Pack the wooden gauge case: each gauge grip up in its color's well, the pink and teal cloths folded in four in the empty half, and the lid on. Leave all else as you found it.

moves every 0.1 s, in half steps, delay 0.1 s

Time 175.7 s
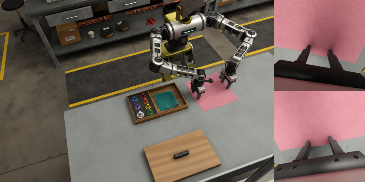C551 R582803479500600500535500406056e513730488 L638803499500600499466500594054e680743559

R500502500 L500502500
R500504500 L500504500
R500508500 L500504500
R500508500 L500504500
R500508500 L500506500
R500508500500500500497 L500508500
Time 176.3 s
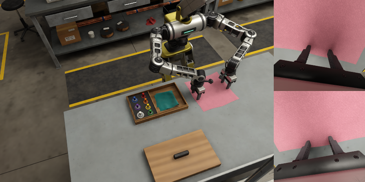C551 R582805479500600500535500406056e513731488 L638804499500600499465500594054e680744559

R500508500500500500493 L500508500502500500496
L500510500
R500508500
L500508500500500500500
R500508500500500500495 L500508500500500500494
hold
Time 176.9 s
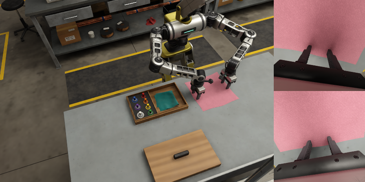C551 R582805479500600500535500406050e513731488 L638805499500600500465500594050e679744558

hold
hold
R500508500500500500494 L500506500500500500495
hold
hold
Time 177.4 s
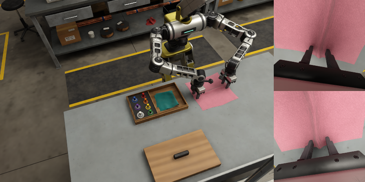C551 R582805479500600500535500406039e513731488 L638805499500600500465500594039e679744558

hold
R500506500500502500495 L500508500500500500495
hold
hold
R500508500
R500508500502500500495 L500506502502500500495
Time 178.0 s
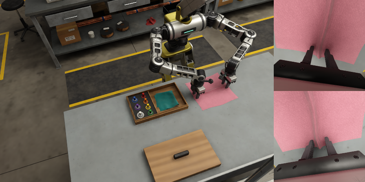C551 R582805479500600499534499406034e513731488 L638805499500600499465501594035e679744558

hold
R500508498500500500500 L500508500
hold
R498508500500500500495 L500508500500500500494
hold
L500510502
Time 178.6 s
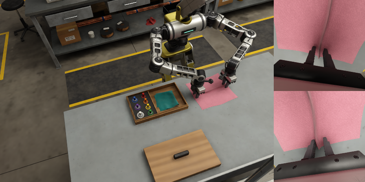C551 R582805479500600500534500406025e513731488 L638805499500600500465500594024e679744558

hold
R498508500500500500495 L500508502500500500495
hold
hold
hold
R500508500502500502494 L500508500502500500495
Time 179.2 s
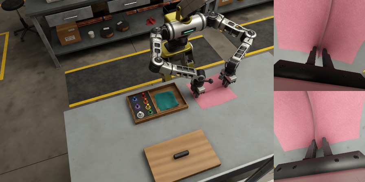C551 R582805479501600499534499406020e513731488 L638805499500600499465501594019e679744558

hold
hold
R498508500500500500500
R498508500500500500495 L500510500500502502495
hold
L500508502500500500500
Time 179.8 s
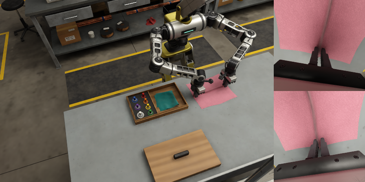C551 R582805479500600500535500406010e513731488 L638805499500600500466500594010e679744558

hold
R500508498500500500497 L502508502502500500497
hold
hold
hold
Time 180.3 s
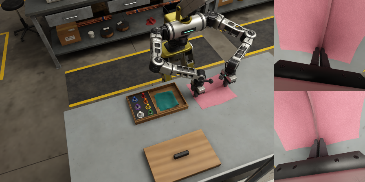C551 R582805479500600499535499406005e513731488 L638805499500600500466500594005e679744558

hold
L500510500
hold
hold
hold
hold
L500508500
hold
hold
hold
hold
hold
hold
hold
L500510502
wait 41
L500508500
R500506500 L500506502
R498504500 L500504502
R498502498500500500495 L500502500
R500498498 L500498500500500500495
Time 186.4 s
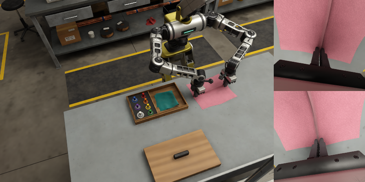C551 R582805479500600500535500406004e513731488 L638805499500600500466500594004e679744558

R500496500 L500496502
R500494500 L500494500
R500492500 L500492500
R500486498 L502486498
R500478498 L502478498
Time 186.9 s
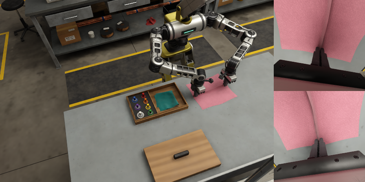C551 R582803479500600499535499406003e513730488 L638803499500600500466500594002e680743558

R500472498 L500470498498500500500
R500466498 L500464498
R500458498498500500500 L502458498
R500452496 L502454498498500498500
R502450494498500498500 L502452496
